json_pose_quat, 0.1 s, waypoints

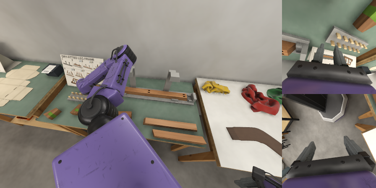R 324 -264 244, -38 5 -93, 88 34 -34, 94. L 62 672 108, 3 40 -92, -87 47 18, 33. Base. Head 52 54. Camera 96 58 750, 36 46 -81, 79 -62 0
{"right": {"position": [0.324, -0.264, 0.244], "rotation": [0.170, -0.567, -0.801, 0.091], "gripper": 0.094}, "left": {"position": [0.062, 0.672, 0.108], "rotation": [0.115, -0.488, 0.848, 0.170], "gripper": 0.033}, "base": [0.000, 0.000, 0.000], "head": [0.908, 0.942]}

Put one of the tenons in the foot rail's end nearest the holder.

{"right": {"position": [0.323, -0.264, 0.244], "rotation": [0.169, -0.566, -0.802, 0.092]}, "left": {"position": [-0.028, 0.740, 0.098], "rotation": [0.150, -0.389, 0.904, 0.092]}, "head": [0.900, 0.941]}
